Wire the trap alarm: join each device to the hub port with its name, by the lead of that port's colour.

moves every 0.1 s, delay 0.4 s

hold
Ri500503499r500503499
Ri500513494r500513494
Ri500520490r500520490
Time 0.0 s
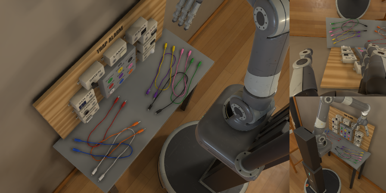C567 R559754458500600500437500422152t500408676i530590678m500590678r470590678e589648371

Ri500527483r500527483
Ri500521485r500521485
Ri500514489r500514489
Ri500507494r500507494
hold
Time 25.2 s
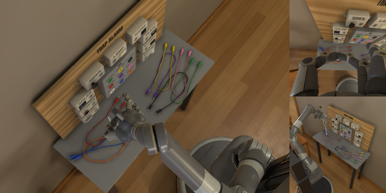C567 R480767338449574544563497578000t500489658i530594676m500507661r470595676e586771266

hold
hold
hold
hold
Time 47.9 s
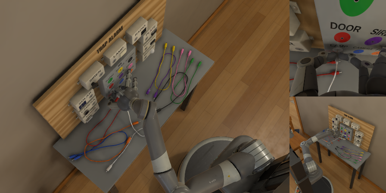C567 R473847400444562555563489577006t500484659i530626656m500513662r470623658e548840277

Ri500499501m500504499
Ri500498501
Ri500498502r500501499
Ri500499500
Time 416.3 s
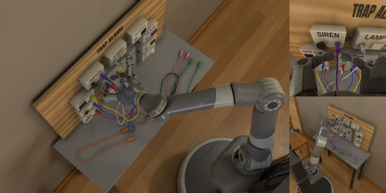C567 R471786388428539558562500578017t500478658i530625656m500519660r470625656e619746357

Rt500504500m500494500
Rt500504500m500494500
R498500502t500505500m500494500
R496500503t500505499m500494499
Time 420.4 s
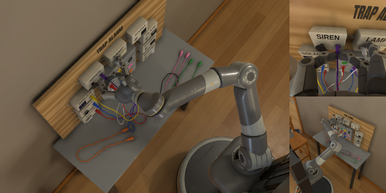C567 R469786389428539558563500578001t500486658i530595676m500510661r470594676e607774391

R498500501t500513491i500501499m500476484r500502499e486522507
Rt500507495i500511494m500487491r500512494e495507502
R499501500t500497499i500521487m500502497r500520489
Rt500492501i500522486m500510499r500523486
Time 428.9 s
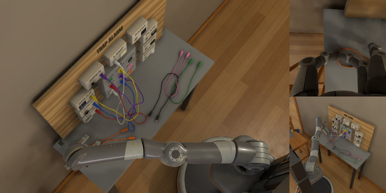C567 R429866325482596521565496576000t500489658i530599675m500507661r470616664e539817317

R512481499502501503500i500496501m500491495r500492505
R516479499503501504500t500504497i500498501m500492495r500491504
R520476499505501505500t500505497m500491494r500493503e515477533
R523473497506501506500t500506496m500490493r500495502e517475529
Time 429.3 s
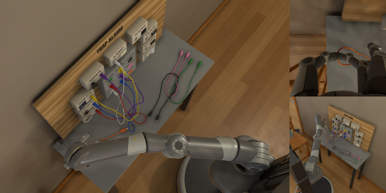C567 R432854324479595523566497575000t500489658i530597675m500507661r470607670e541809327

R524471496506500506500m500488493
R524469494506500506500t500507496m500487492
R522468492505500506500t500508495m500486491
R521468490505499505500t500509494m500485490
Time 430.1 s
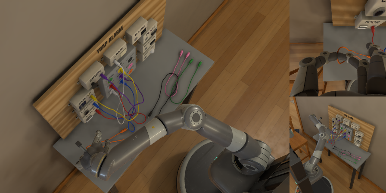C567 R448831321464586537568497574000t500489658i530594677m500507661r470595676e555786350

R517466489504497505500t500506496i500499500m500489493r500499501e516480497
R514465490503498503500t500504497m500492495e514482493
R512463491e511485489
R509463490i500501500e507488486
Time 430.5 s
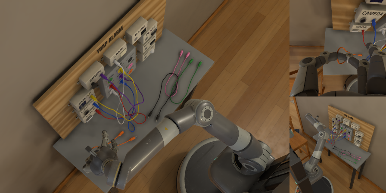C567 R457817316455579542565497576000t500489658i530594677m500507661r470595676e563776351

R506463490500500500500e504490483
R503464491e502492481
R501466491r500500499e500494480
R500473492e498496482
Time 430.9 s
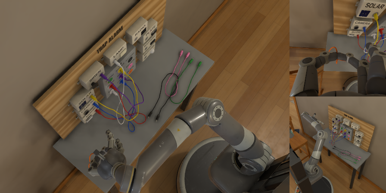C567 R463801312449574544563497578000t500488658i530593677m500507661r470594677e569768348

R500480494t500505497m500491494r500501499
R499489497t500506497m500490494
Rt500507496m500488493
Rm500487492
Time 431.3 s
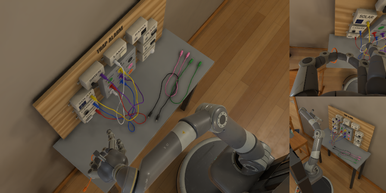C567 R465785308450574544563497578000t500488658i530594677m500507661r470594677e570764340

R500500501t500508495m500486491
Rt500509494m500485490
hold
hold
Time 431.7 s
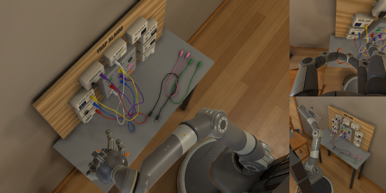C567 R465779306450574544563497578000t500488658i530594677m500507661r470594676e570764336

hold
hold
hold
hold
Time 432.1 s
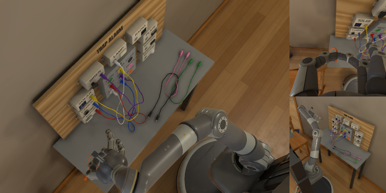C567 R465779306449574544563497578000t500488658i530594677m500507661r470594676e570764336

hold
hold
hold
hold
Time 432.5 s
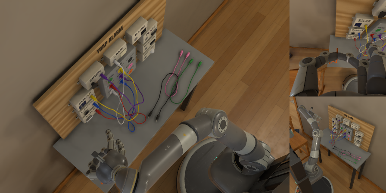C567 R465779306449574544563497578000t500488658i530594677m500507661r470594676e570764336

hold
hold
hold
hold
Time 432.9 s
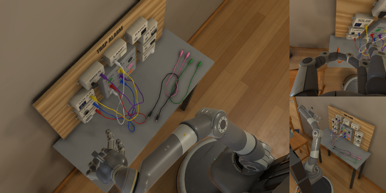C567 R465779306449574544563497578000t500488658i530594677m500507661r470594676e570764336

hold
hold
hold
hold
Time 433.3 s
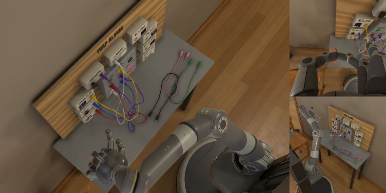C567 R465779306449574544563497578000t500488658i530594677m500507661r470594676e570764336

hold
hold
hold
hold
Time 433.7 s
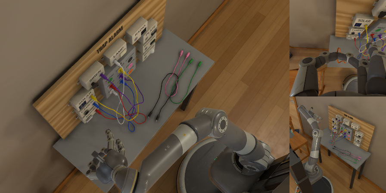C567 R465779306449574544563497578000t500488658i530594677m500507661r470594676e570764336

hold
hold
hold
hold
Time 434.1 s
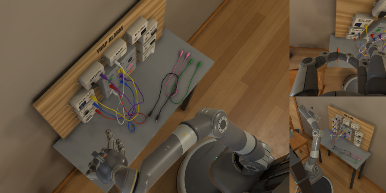C567 R465779306449574544563497578000t500488658i530594677m500507661r470594676e570764336

hold
hold
hold
hold
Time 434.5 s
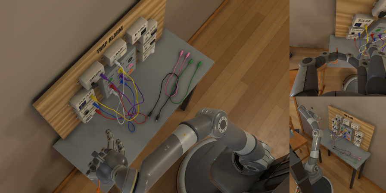C567 R465779306449574544563497578000t500488658i530594677m500507661r470594676e570764336

hold
hold
hold
hold
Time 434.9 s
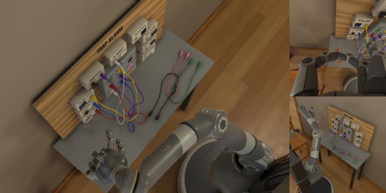C567 R465779306449574544563497578000t500488658i530594677m500507661r470594676e570764336

hold
hold
hold
hold
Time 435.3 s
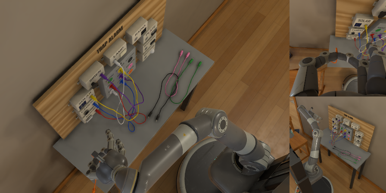C567 R465779306449574544563497578000t500488658i530594677m500507661r470594676e570764336

hold
hold
hold
hold
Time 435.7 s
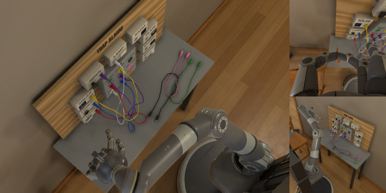C567 R465779306449574544563497578000t500488658i530594677m500507661r470594676e570764336

hold
hold
hold
hold
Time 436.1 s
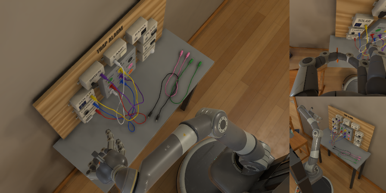C567 R465779306449574544563497578000t500488658i530594677m500507661r470594676e570764336

hold
hold
hold
hold
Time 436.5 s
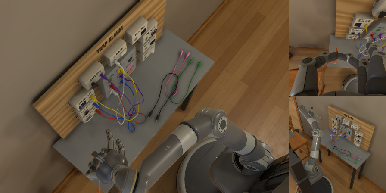C567 R465779306449574544563497578000t500488658i530594677m500507661r470594676e570764336

hold
hold
hold
hold
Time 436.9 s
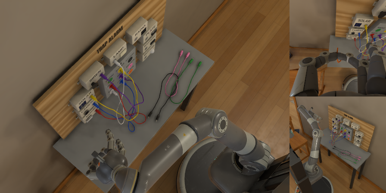C567 R465779306449574544563497578000t500488658i530594677m500507661r470594676e570764336

hold
hold
hold
hold
